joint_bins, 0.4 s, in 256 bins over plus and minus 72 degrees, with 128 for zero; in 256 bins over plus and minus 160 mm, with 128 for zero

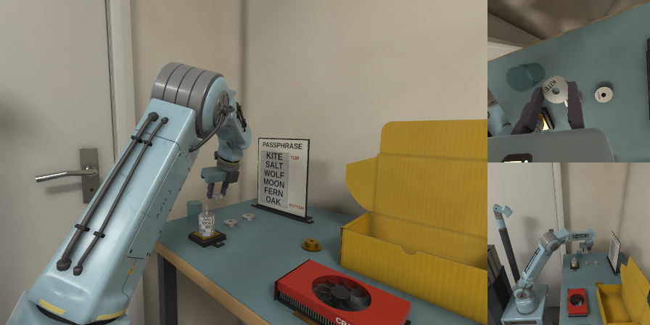R joints -4 29 33 82 -17 69 107, 550 296 937, 5 37 -93, 99 -10 1, 38. Torso joints 319. Base. Camera 74 -295 1125, 69 71 -12, 72 -69 1

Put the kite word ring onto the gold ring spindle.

134 106 123 150 140 117 148 0 128 128 128 128
